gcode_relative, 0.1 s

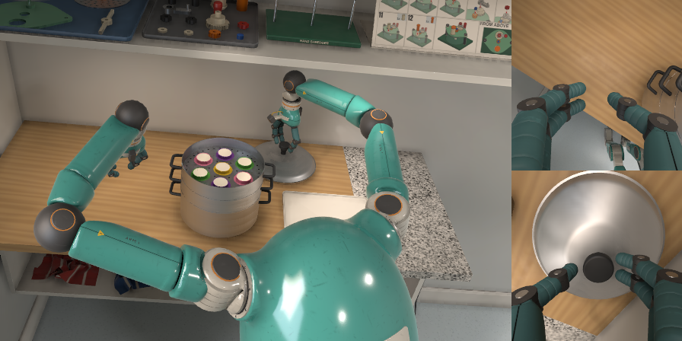R 631 -309 88, -1 -1 -100, 100 7 -1, 45, tips 0 -32 145, 12 31 146, -12 31 147. L 527 280 238, 42 0 -91, -1 -100 0, 26, tips 0 22 146, 12 -21 147, -12 -21 147. Base. Camera -539 596 1097, 65 -45 -61, -50 -86 10

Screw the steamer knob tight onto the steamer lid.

T1 G91 G1 X0.0 Y0.0 Z0.5 A0.0 B0.0 C-0.4 S41.6
T1 M100 (thumb) 0.0 3.3 0.1
T1 M100 (index) 0.0 -4.1 0.0
T1 M100 (middle) 0.0 -3.4 0.1
T2 G91 G1 X0.0 Y0.0 Z0.0 A0.0 B0.0 C0.0 S26.2
